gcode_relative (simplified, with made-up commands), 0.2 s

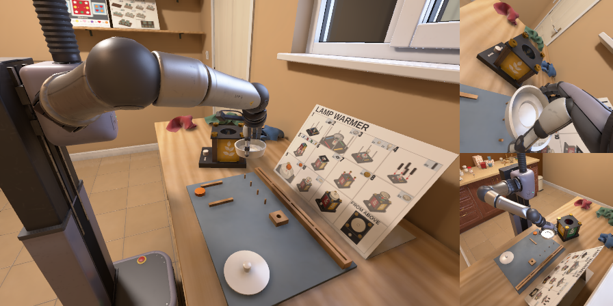R 510 -181 168, 0 0 -100, 54 84 0, 81, tips 13 -18 99, 18 89 103, 3 86 106, -10 84 103. Base. Camera 232 -715 458, 33 82 -47, 93 -36 2

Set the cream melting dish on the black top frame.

G91 G1 X2.8 Y52.7 Z10.1 A-0.1 B0.1 C4.6 S78.4
